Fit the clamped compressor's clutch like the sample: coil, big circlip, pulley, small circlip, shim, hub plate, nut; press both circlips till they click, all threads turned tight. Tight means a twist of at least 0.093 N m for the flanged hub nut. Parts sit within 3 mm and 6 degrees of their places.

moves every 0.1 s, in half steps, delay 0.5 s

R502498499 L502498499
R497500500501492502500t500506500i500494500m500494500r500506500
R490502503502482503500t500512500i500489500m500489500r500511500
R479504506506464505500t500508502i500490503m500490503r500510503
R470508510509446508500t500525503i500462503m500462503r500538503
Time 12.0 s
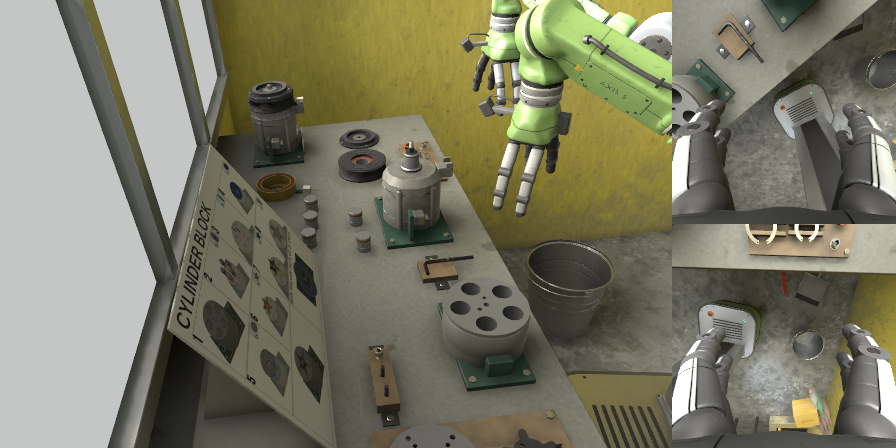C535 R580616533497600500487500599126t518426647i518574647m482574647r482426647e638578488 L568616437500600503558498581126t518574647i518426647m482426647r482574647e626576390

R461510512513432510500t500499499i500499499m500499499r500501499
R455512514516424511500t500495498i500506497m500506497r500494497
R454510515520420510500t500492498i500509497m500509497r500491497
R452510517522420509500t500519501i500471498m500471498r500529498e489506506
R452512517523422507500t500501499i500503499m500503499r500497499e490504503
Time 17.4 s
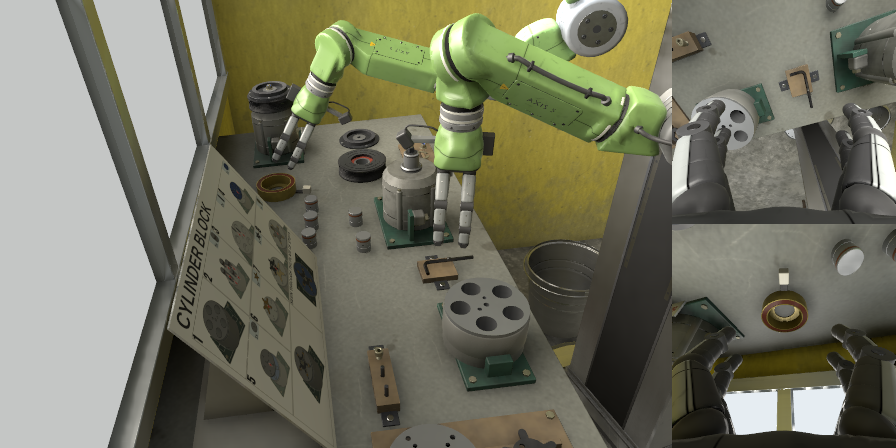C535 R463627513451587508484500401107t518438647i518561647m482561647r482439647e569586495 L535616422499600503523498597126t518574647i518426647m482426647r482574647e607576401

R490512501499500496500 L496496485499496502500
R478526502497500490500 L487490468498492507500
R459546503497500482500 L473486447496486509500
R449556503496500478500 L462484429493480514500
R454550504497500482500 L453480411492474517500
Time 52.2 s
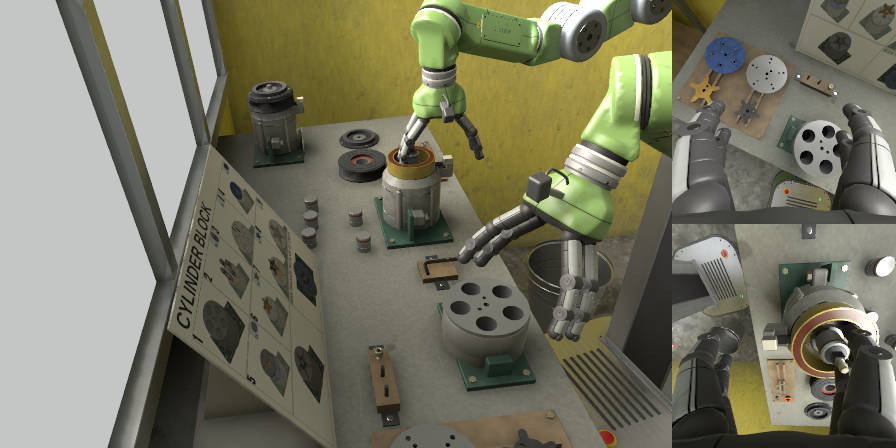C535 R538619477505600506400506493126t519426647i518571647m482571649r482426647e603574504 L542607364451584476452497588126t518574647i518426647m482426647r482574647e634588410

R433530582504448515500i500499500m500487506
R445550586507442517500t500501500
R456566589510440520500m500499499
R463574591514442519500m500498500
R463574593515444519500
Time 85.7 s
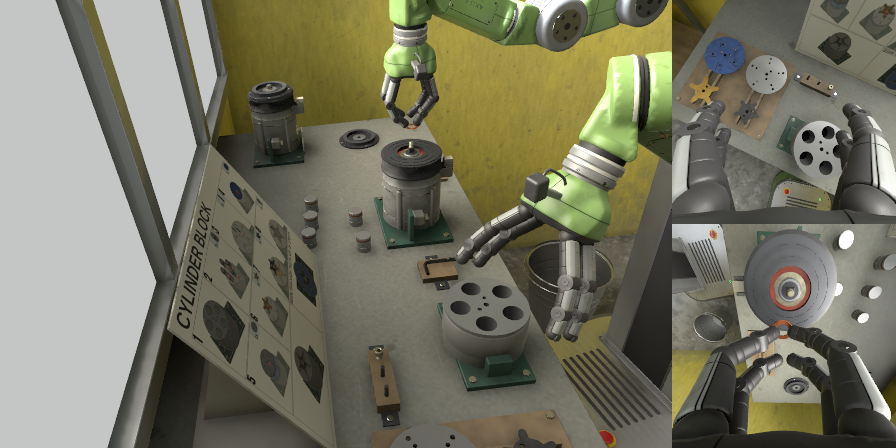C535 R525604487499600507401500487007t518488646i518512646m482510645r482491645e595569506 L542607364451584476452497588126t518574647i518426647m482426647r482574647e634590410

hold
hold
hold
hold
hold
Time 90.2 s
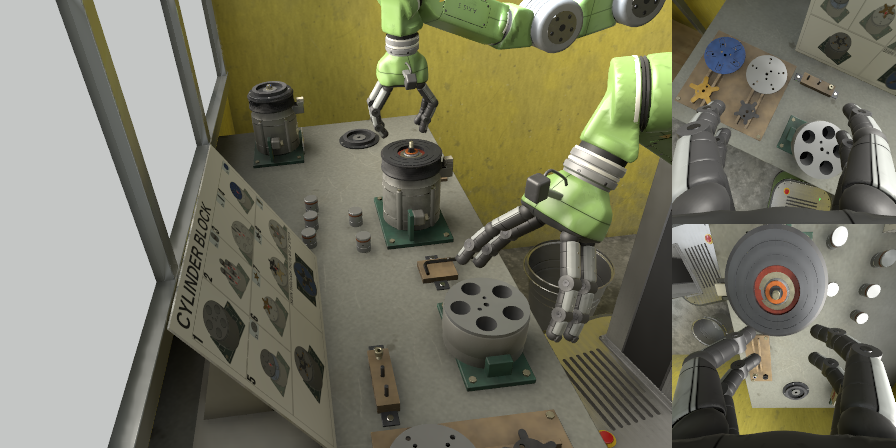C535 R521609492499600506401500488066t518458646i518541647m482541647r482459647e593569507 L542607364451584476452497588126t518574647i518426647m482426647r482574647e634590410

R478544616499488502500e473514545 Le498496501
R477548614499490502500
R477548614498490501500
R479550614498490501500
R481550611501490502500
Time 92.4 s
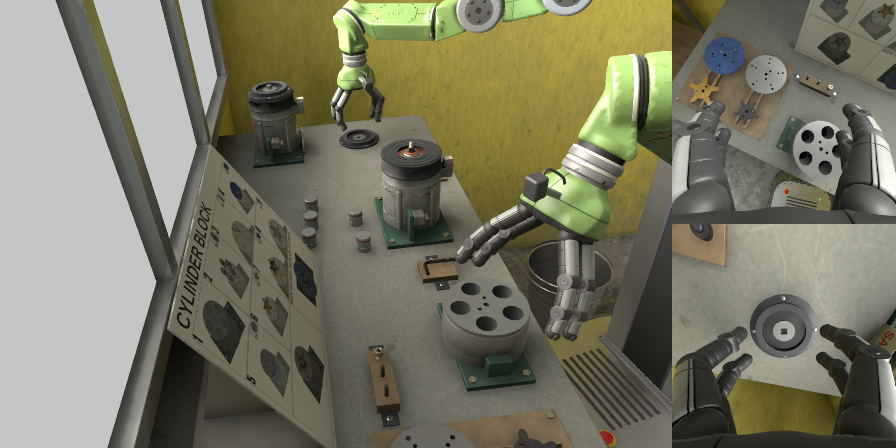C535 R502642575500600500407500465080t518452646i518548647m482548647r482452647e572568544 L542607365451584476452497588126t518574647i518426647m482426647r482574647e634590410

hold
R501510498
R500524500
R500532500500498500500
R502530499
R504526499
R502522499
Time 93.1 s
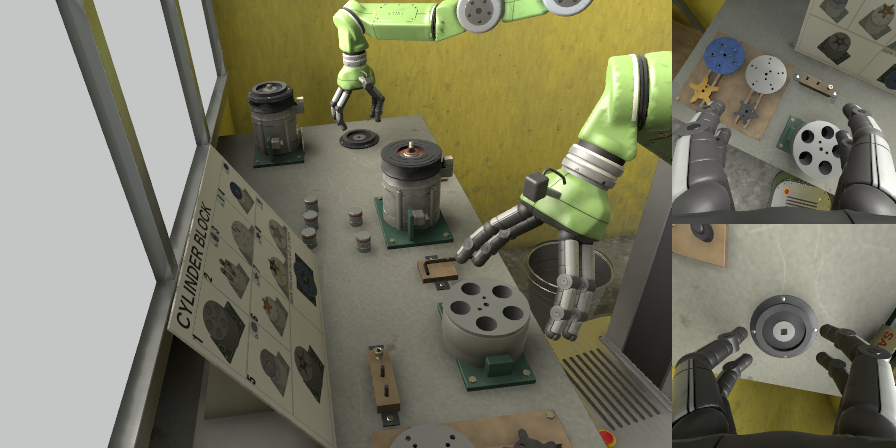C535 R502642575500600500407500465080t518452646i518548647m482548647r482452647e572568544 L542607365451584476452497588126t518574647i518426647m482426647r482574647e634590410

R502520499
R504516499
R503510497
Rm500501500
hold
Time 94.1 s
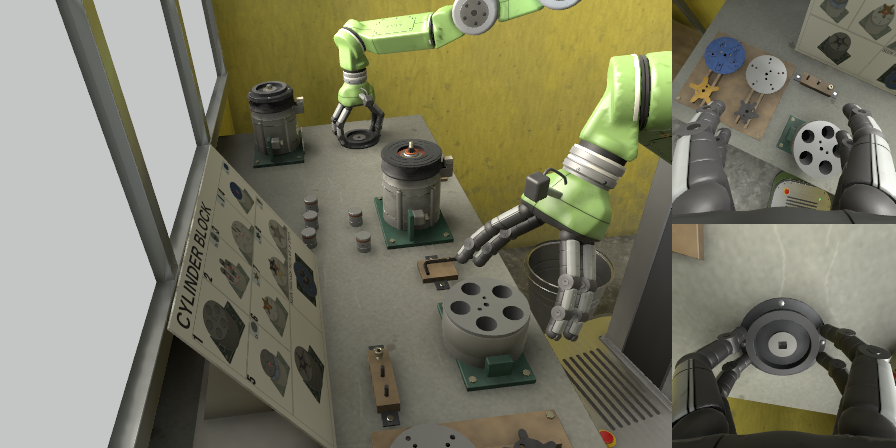C535 R501652575500600500407500464081t518451646i518548647m482547647r482451647e570569545 L542607365451584476452497588126t518574647i518426647m482426647r482574647e634590410

Rt500499500i500501500m500499500r500501500
Rt500507500i500493500m500489500r500510500
Rt500515499i500481498m500481498r500520498
Rt500519498i500474497m500474496r500528497
Rm500474496
Ri500477497
Rr500525497
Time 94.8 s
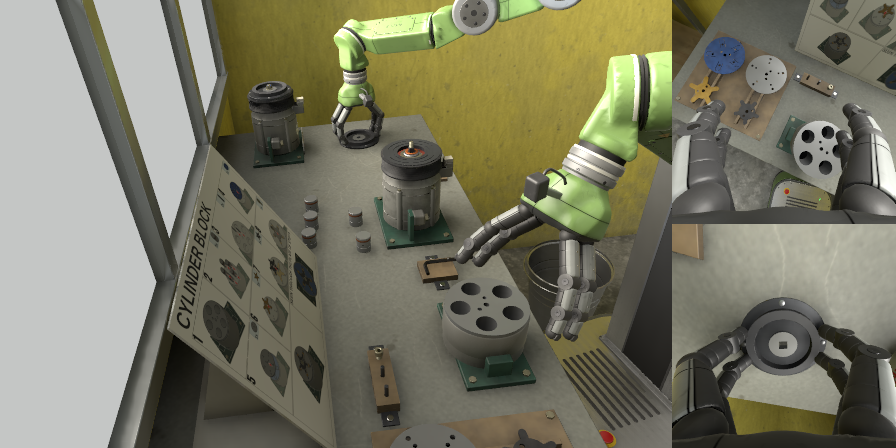C535 R501652575500600500407500464078t518452646i518547646m482545647r482452646e570569545 L542607365451584476452497588126t518574647i518426647m482426647r482574647e634590410

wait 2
R504494499
R504486499
R503468497
R503448489e510490491 Le498502499
R513444463500504500500
R520444436500506500500
R527448416500508500500
R526444406500510500500
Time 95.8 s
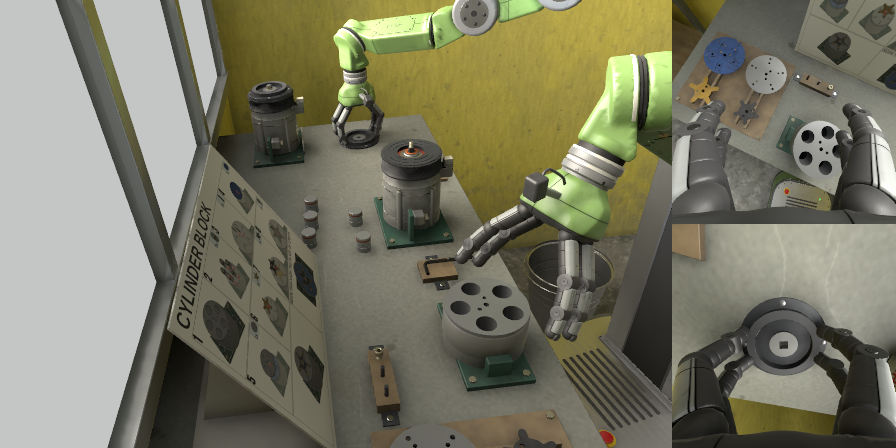C535 R502652575500600500407500464072t518455646i518544646m482544646r482455646e570569544 L542607365451584476452497588126t518574647i518426647m482426647r482574647e634590410

R526446399499510498500
R526446399499510498500
R528448399499510498500
R528448399498510501500
R526446399498510501500e525490462 Le498502499
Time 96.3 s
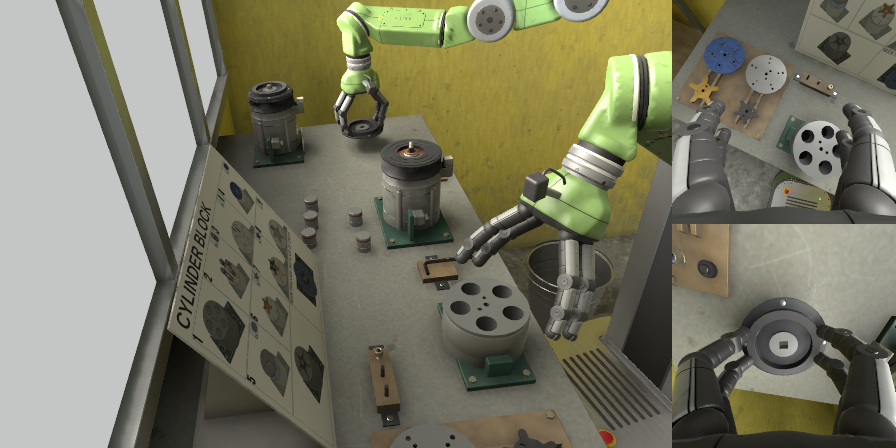C535 R505640564499600500406500467072t518455646i518544646m482544646r482455646e578572537 L542607365451584476452497588126t518574647i518426647m482426647r482574647e634591410

R526446399499510498500e521484463 Le498504499
R526446399499510498500
R528448399499510498500
R528448399499510498500
R527448401498510501500
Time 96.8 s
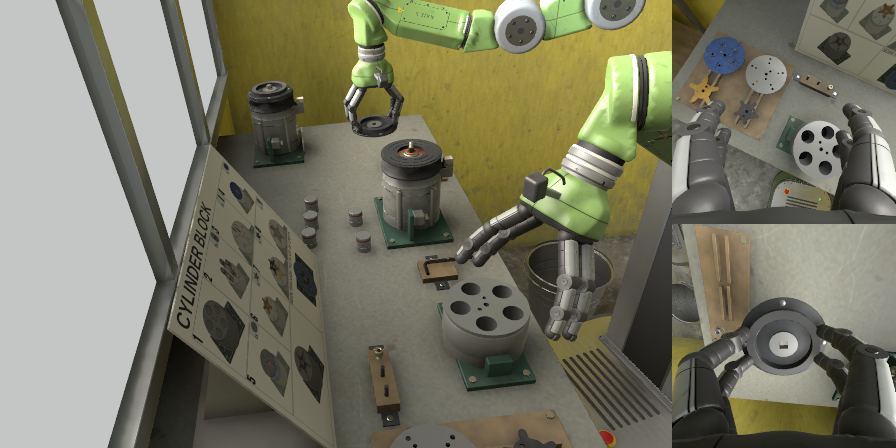C535 R512627538499600500403499476072t518455646i518544646m482544646r482455646e587575525 L542607365451584476452497588126t518574647i518426647m482426647r482574647e634591410

R525450408498510501500
R523456419499508498500
R519466439499506498500
R512476459
R507486479
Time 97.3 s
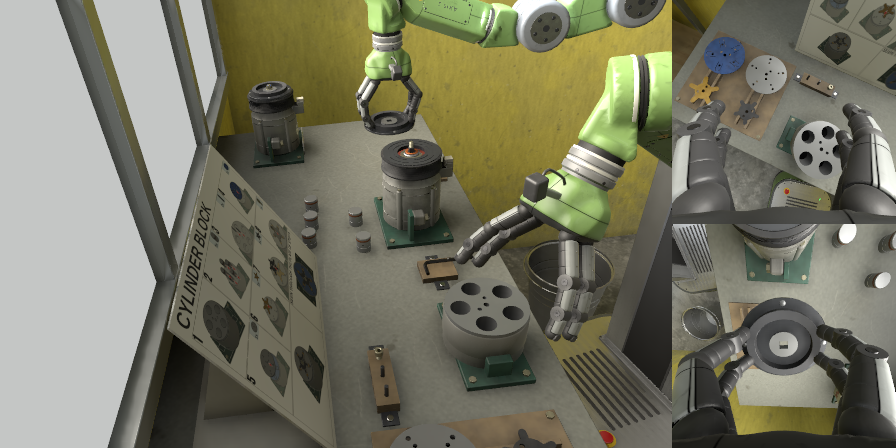C535 R518614512500600501401500485072t518455646i518544646m482544646r482455646e593571515 L542607364451584476452497588126t518574647i518426647m482426647r482574647e634591410

hold
hold
Re505484503 Le500492500
Re505484503
hold
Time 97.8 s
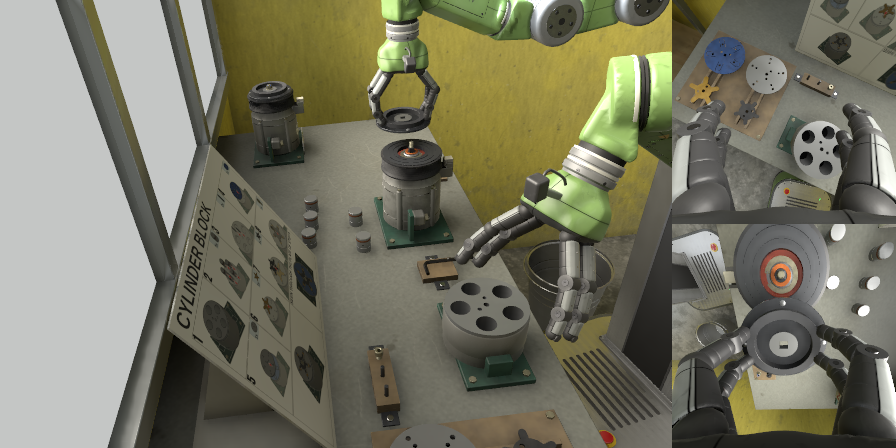C535 R523604494500600500400500492072t518455646i518544646m482544646r482455646e595567509 L542607364451584476452497588126t518574647i518426647m482426647r482574647e634591410

hold
hold
hold
R502498501
hold
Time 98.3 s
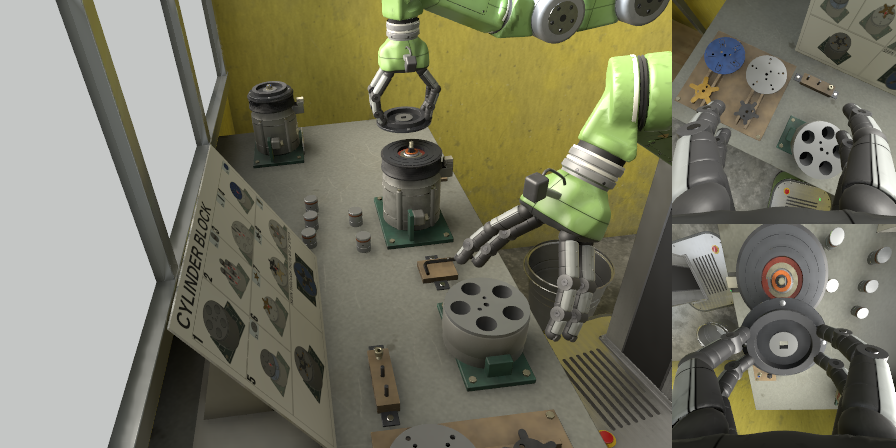C535 R523604493500600500400500491072t518455646i518544646m482544646r482455646e595565509 L542608364451584476452497588126t518574647i518426647m482426647r482574647e634590410

hold
hold
R502496501
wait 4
R505496482
R506496463
R508494444e494496479
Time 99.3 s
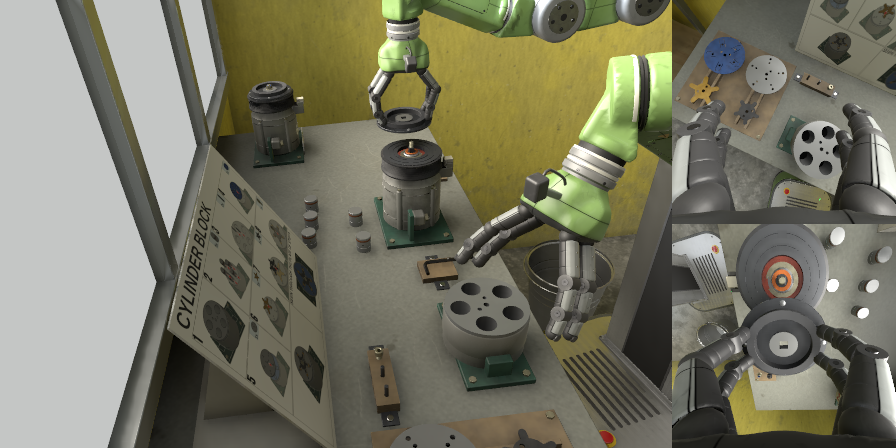C535 R523604493500600500400500491072t518455646i518544646m482544646r482455646e595565509 L542607364451584476452497588126t518574647i518426647m482426647r482574647e634590410

R507494434e491496475
R508498438e494492477 Le498502499
R507504450e495496481
R507512471e497504490
R505520488e501510496
R504522499
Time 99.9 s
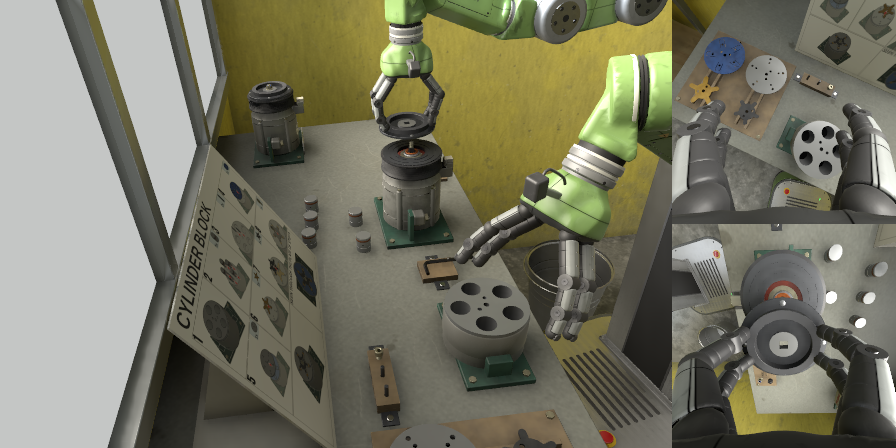C535 R524604485500600500400500491072t518455646i518544646m482544646r482455646e595565507 L542607364451584476452497588126t518574647i518426647m482426647r482574647e634590410

R502518501
R501514502
R502512501
R502506501
hold
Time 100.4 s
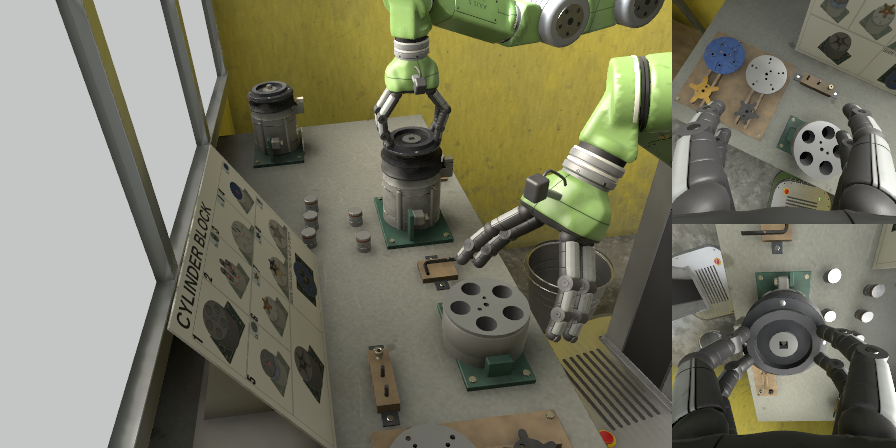C535 R525608475500600500400500491072t518455646i518544646m482544646r482455646e594566503 L542607364451584476452497588126t518574647i518426647m482426647r482574647e634591410

hold
hold
hold
R502500501t500514499i501479498m501477497r501522498
Rt500503502i501492502m501490502r501510502
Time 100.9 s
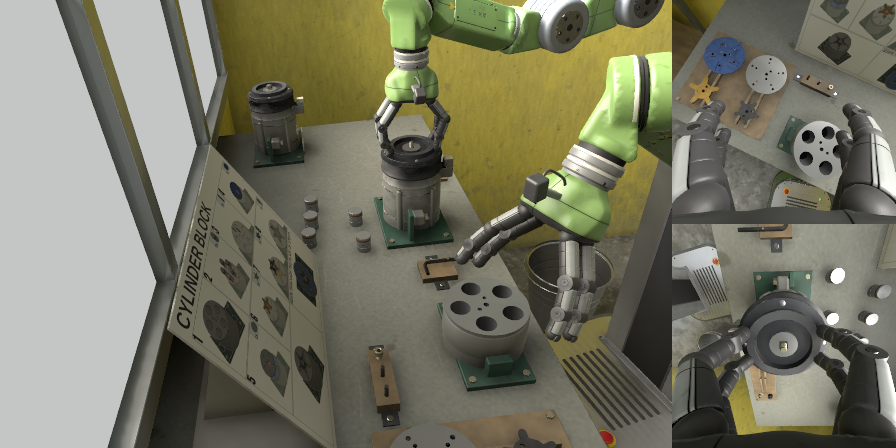C535 R525612475500600500400500491072t518455646i518544646m482544646r482455646e595568503 L542607364451584476452497588126t518574647i518426647m482426647r482574647e634591410

Rt500487504i500506504m500510504r500490504
Rt500477502i500524502m500521502r500480502
Rt500475498i500529498m500525498r500475498
Rt500484497m500520497r500481497
Rm500512497r500489497
hold
Rt500499499
Rr500499500
R502490501t500506500i500494500m500494500r500506500
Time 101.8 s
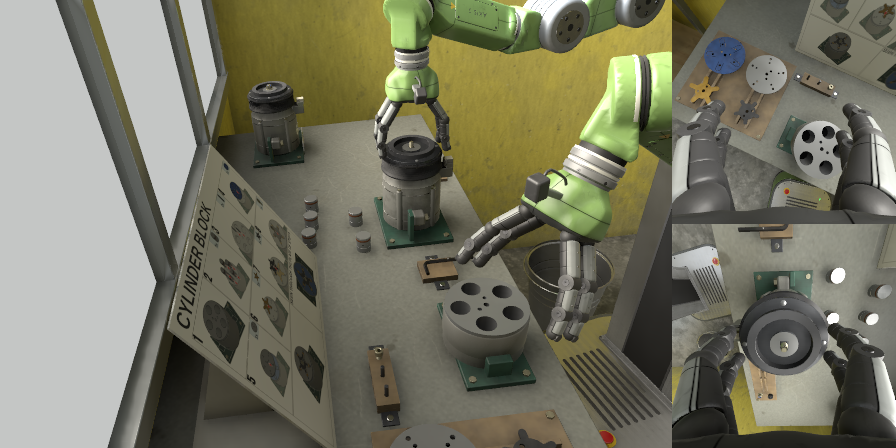C535 R525612476500600500400500491114t519434649i518564649m482562649r482437649e595569503 L542607364451584476452497588126t518574647i518426647m482426647r482574647e634591410

R502474501t500512500i500489500m500489500r500512500
R504460514500504500500t500512500i500488500m500488500r500512500
R510450537502508499500t500509500i500489500m500489500r500511500
R518468566503516497500t500506500i500489500m500489500r500511500
R524500589505522496500t500504500i500489500m500489500r500511500
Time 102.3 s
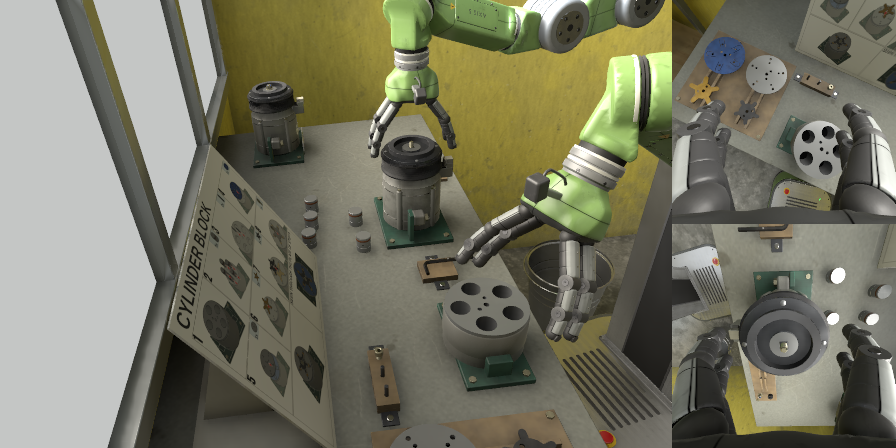C535 R525612476500600500400500491126t519426647i518574647m482574647r482426646e595569503 L542607364451584476452497588126t518574647i518426647m482426647r482574647e634591410

R528532602505526496500t500505500i500489500m500489500r500511500
R527550605507526496500t500506500i500489498m500489497r500511497
R526558603507524496500t500508500i500489493m500488493r500512493e531530531
R526560603508524498500t500509500i500488488m500487487r500513487e530530527 Le498498499
R526558603508526498500t500509497i500488486m500488487r500512487
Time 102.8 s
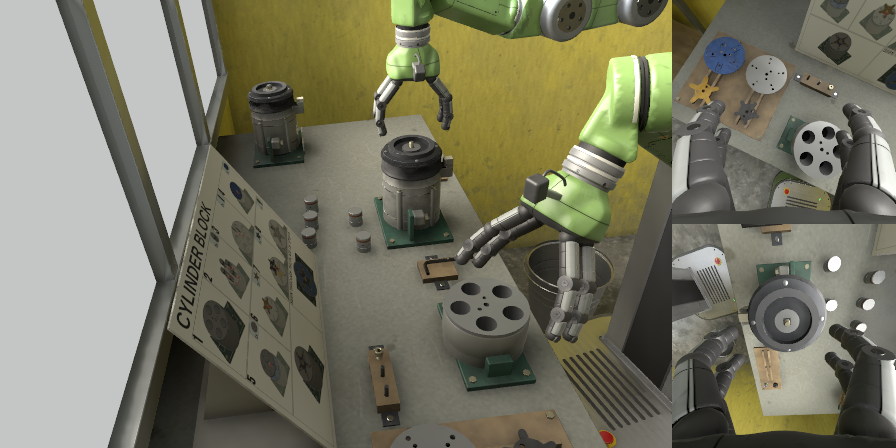C535 R527603482501600501400501497099t519442647i518557647m482557647r482443647e596563506 L542608364451584476452497588126t518574647i518426647m482426647r482574647e634591410

R528558602508526498500t500509493i500489490m500490491r500510491
R527558600508524498500t500509490i500490495m500490496r500510496
R527560600508524500500t500510488i500490499m500491499r500509499
R525558601508524500500t500511490i500495500m500494499r500506499
R526558603508524500500t500509494i500495500m500495500r500505500
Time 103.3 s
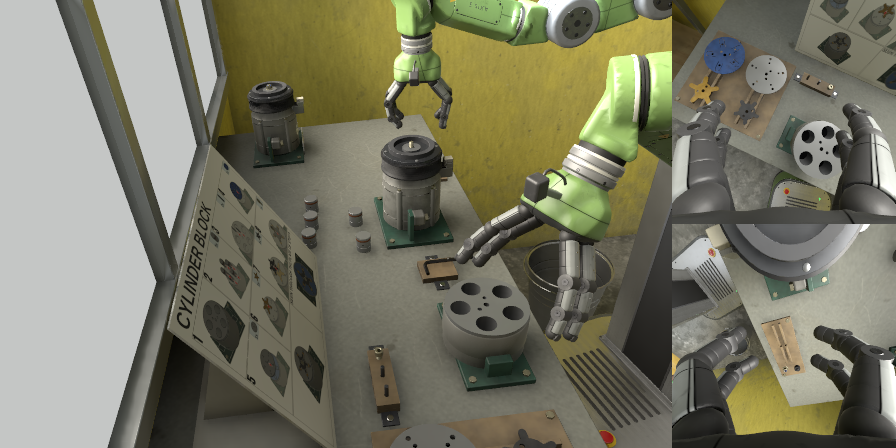C535 R534617512505600506403503522066t518454647i518536638m482535637r482465637e607573516 L542607364451584476452497588126t518574647i518426647m482426647r482574647e634591410

R524554597508524500500t500507498i500497500m500497500r500503500e505520517
R524550587508522500500t500505500i500497500e502514514
R517538568506516500500t500505500 Le501494502
R511526547506510500500t500504499i500497499m500497499r500503499
R507514527504506501500t500509496i500488494m500488494r500512494
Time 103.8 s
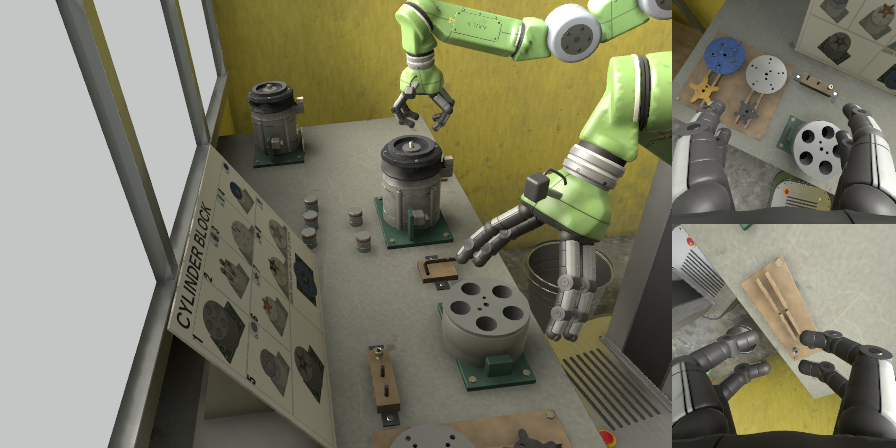C535 R540631536508599510409503542038t518469633i518523631m482523631r482477631e611580520 L542607364451584476452497588126t518574647i518426647m482426647r482574647e634591410

R505506511t500501499i500498499m500498499r500502499
Rt500500501i500503501m500503501r500497501
hold
Ri500504502
Rr500498501
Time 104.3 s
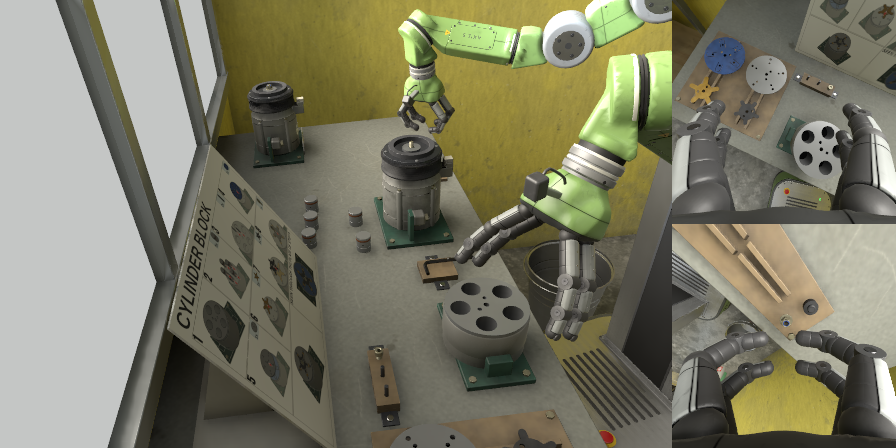C535 R545643557510599513418501557025t518478631i518519631m482519631r482481631e611583523 L542607365451584476452497588126t518574647i518426647m482426647r482574647e634590410

hold
hold
hold
hold
R502516499
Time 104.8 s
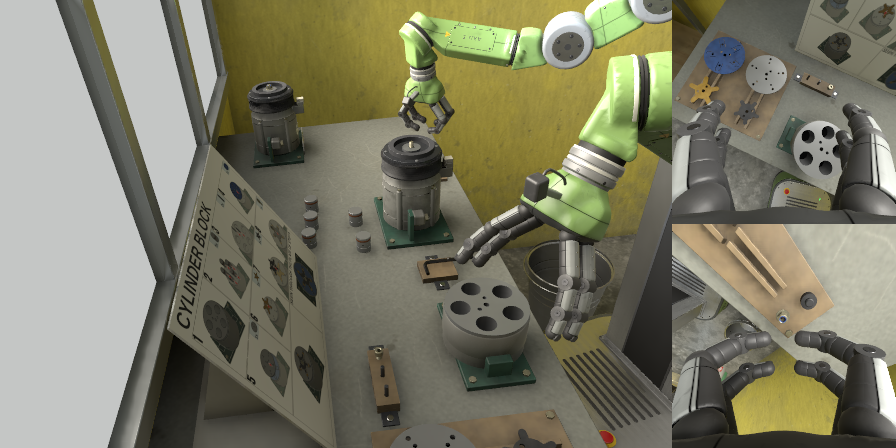C535 R545644558510599514418500558023t518480630i518519631m482519630r482481631e612584524 L542607365451584476452497588126t518574647i518426647m482426647r482574647e634590410

R501532498
R502538499
R502536499
R502532499
R502526499
R502514499
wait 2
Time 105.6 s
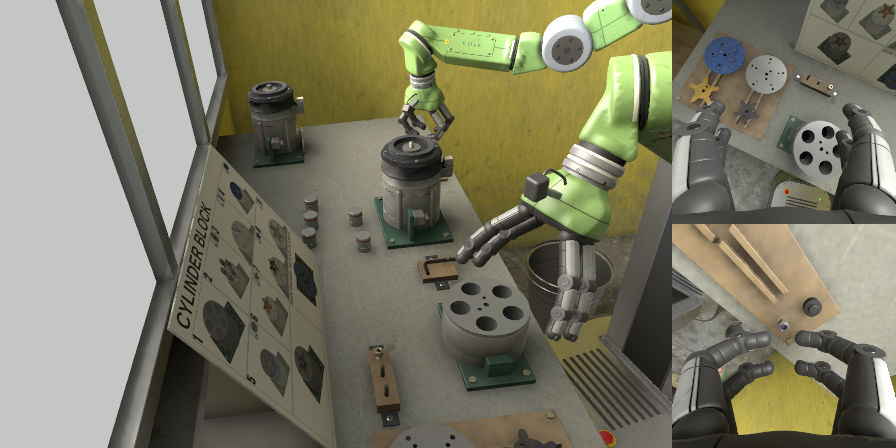C535 R545649558510598514418500558023t518480630i518519631m482519630r482481631e612586524 L542607364451584476452497588126t518574647i518426647m482426647r482574647e634590410

Rt500503500i500497500m500498500r500503500
Rt500506500i500495500m500496500r500505500
Rr500505500
Ri500496500m500496500r500505500
Rt500502500i500496500m500496500r500505500
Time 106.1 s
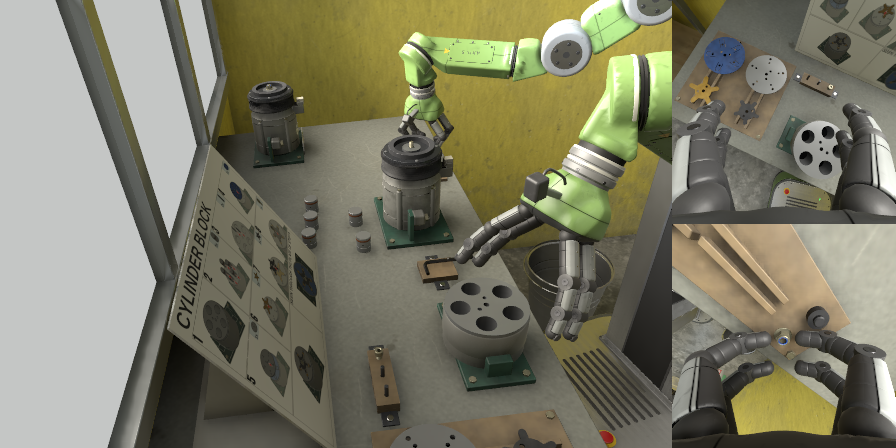C535 R545655558510599514418500558022t518480630i518519630m482519630r482481631e612588524 L542607365451584476452497588126t518574647i518426647m482426647r482574647e634590410

Rt500498500i500501500m500496500r500505500
Rm500496501r500505500
Ri500501500m500496501r500505500
Rm500495500r500505500
Rm500495500r500504500
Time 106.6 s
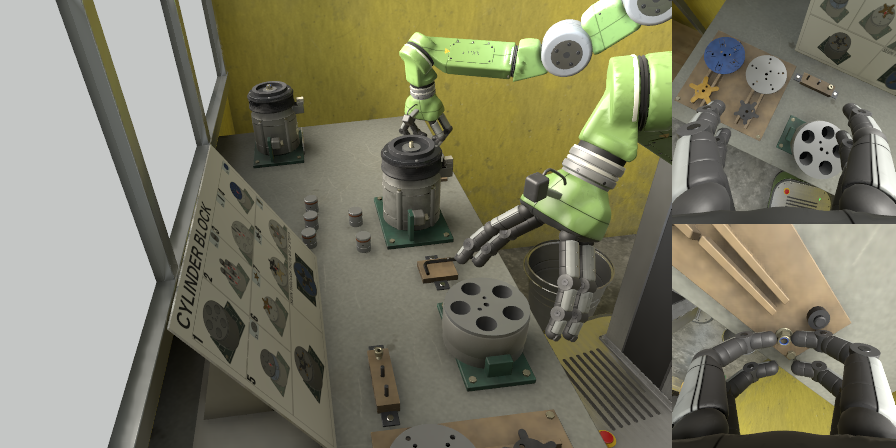C535 R545655558510599514418500558013t518486630i518515630m482515630r482486631e612588524 L542607364451584476452497588126t518574647i518426647m482426647r482574647e634590410

Rt500501500m500499499r500501499
Rt500504500i500496499m500497498r500503498
Rt500504499i500495498m500495497r500505497
Ri500496499m500496498r500504498
Ri500495498r500504498
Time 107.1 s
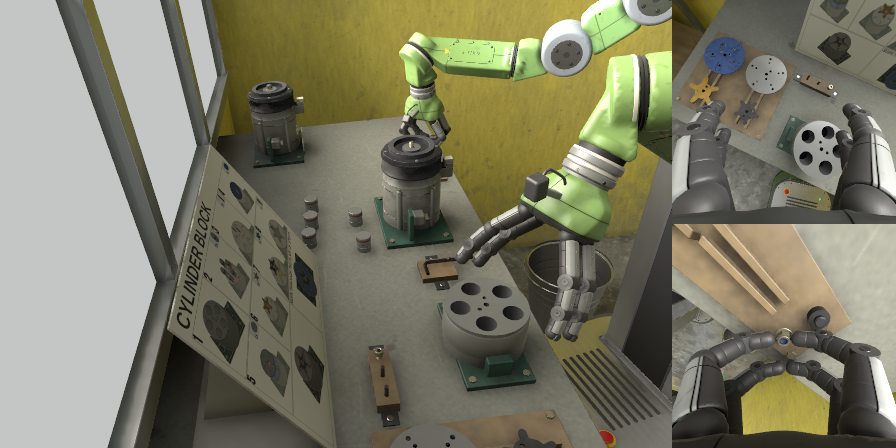C535 R545655558510599514418500558015t518484630i518515630m482508631r482494631e612588524 L542607364451584476452497588126t518574647i518426647m482426647r482574647e634590410

Rt500503499m500496498
hold
Rt500504498i500494497m500495497r500505497
R502496501t500506497i500491495m500492495r500508495
R502492501i500490495m500491495r500509495
R500488500t500507497i500489495m500490495r500510495
R502484499t500508496
R501474498i500488494m500490494r500510494
R500462494500496500500
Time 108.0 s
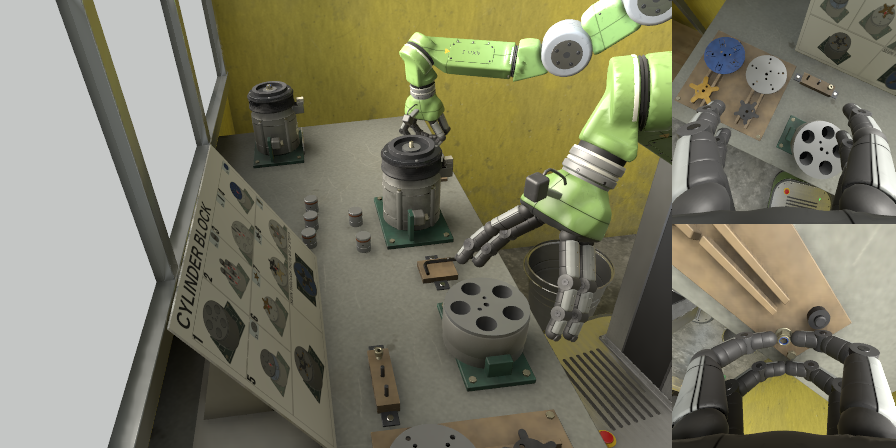C535 R545655558510599514418500558013t518486630i518515630m482507630r482495630e612588524 L542607364451584476452497588126t518574647i518426647m482426647r482574647e634590410

R497458482497476497500t500508495i500487493m500489493r500511493
R496464470492454494500
R494464456487436491500t500509495i500486493m500488493r500512493
R492460448487424491500t500510494i500485492m500487492r500513492
R489458443485418492500i500484491m500486491r500514491
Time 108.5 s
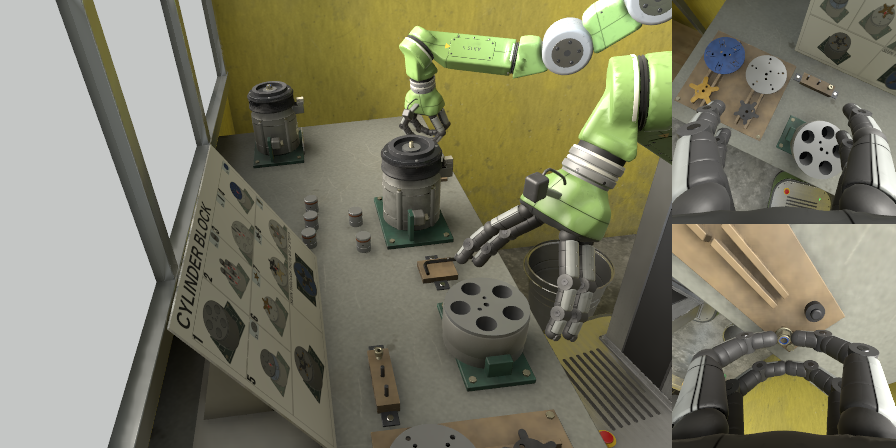C535 R545650557510599514418500558012t519486631i518515631m482507630r482495630e612587524 L542607365451584476452497588126t518574647i518426647m482426647r482574647e634590410

R489458443485416492500
R490458442486416494500
R490458442486416494500e494462491 Le500502500
R490458442486416494500e490470492
R489456443484416496500e488484493
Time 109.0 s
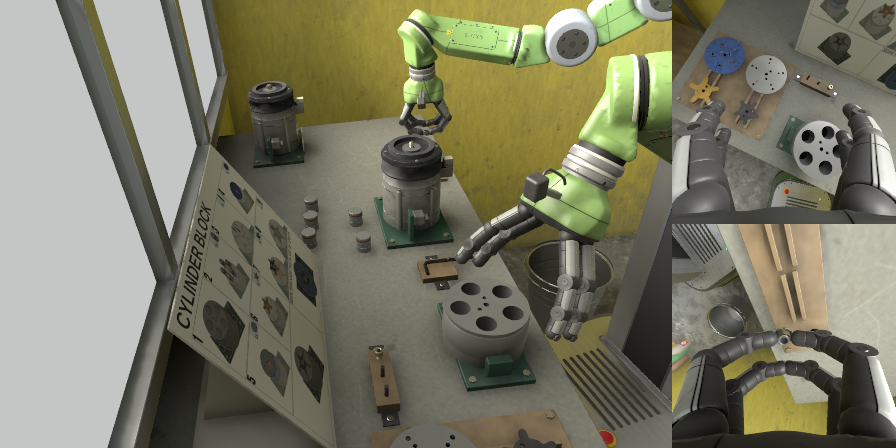C535 R543640547509599511401508510012t519486631i518515631m482507630r482495630e612582522 L542607365451584476452497588126t518574647i518426647m482426647r482574647e634590410

R489458443484418496500e487488491 Le498502499
R489458443487418497500e485486492
R490458442487416497500e485488490
R490458442485416500500e483488490 Le500502500
R489458443485416500500e483486490 Le498504501
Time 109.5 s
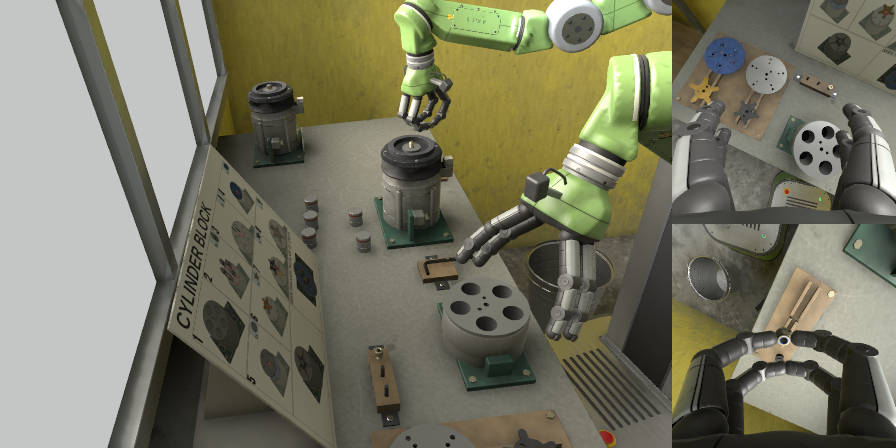C535 R540629532509599505423510437012t519486631i518515631m482507630r482495630e611574520 L542607364451584476452497588126t518574647i518426647m482426647r482574647e634590410

R491458444486416502500e480484489
R490456442486416502500e480482489 Le498500499
R489458443486416504500e480478489 Le498502499
R489462445486416504500
R490464449487416506500e480480489
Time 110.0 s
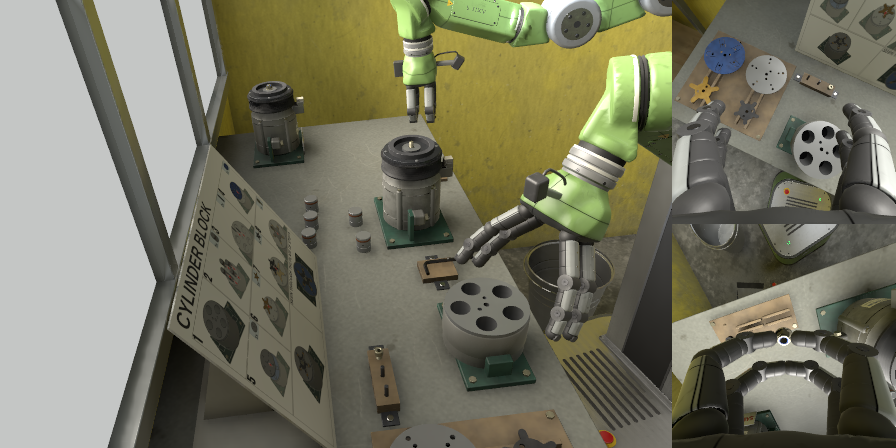C535 R537618516508600500487501401012t519486631i518515631m482507630r482495630e608571517 L542607364451584476452497588126t518574647i518426647m482426647r482574647e634591410

R493468450485414506500e482492488
R493476450486414508500
R489484439486414508500
R486492425486416510500
R485500421487416512500
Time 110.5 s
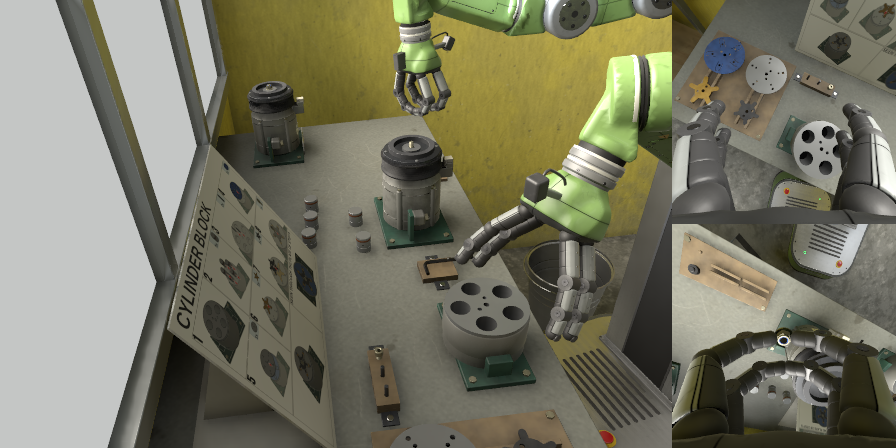C535 R533608501508600494559491420012t519486631i518515631m482507630r482495630e603566514 L542607364451584476452497588126t518574647i518426647m482426647r482574647e634591410

R487510429489418511500
R490512441489424511500
R491512453489434511500
R495518468492458508500
R499524482495482504500
